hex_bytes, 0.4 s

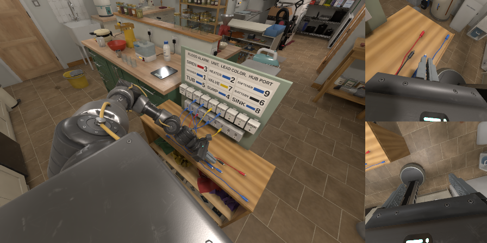R 510 303 -136, 0 100 0, 67 0 -74, 110. L 157 651 335, 72 64 -27, -34 -2 -94, 4. Base. Head 48 47. Camera 745, 0 73 68, 100 0 0

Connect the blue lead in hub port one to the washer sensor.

8008008008008008000006D67AE9CF70D7FC8F6C80800800800800800
